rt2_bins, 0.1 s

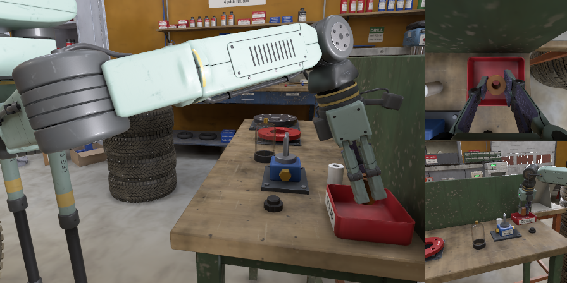R 845 182 949, 34 8 -94, 24 -97 0, 31. Camera 826 -339 1157, -44 86 -27, 89 45 -2

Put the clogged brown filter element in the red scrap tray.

0 128 129 122 128 128 128 197
